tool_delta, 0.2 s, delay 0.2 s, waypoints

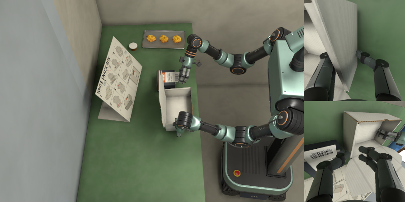R 84 1456 1105, -33 78 -53, 17 -50 -85, 20, tips 0 -19 145, 12 18 146, -12 18 146. L 55 1562 844, -11 94 31, -7 31 -95, 5, tips 0 10 143, 12 -11 145, -12 -11 145. Base. Camera 2368, -5 83 55, 100 6 0

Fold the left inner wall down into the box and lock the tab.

R500502501500500500499t500500500i500500500m500500500 L501501499501499500495t500487494i500510496m500512495 B499502500
